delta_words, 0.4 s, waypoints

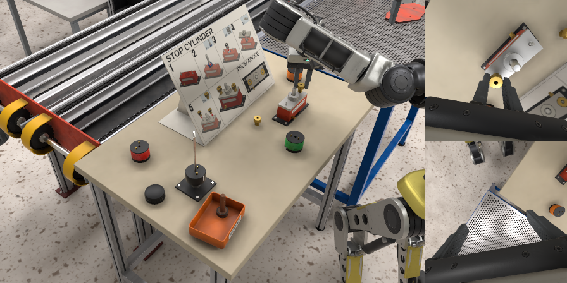R 610 607 1203, 0 100 0, -99 0 -17, 110. L 293 808 1137, 0 100 -1, -99 0 12, 24. Base. Camera 1699, 0 68 73, 100 0 0

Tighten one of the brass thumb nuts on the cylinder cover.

R right 0 L cw 52 close 24 B500500500
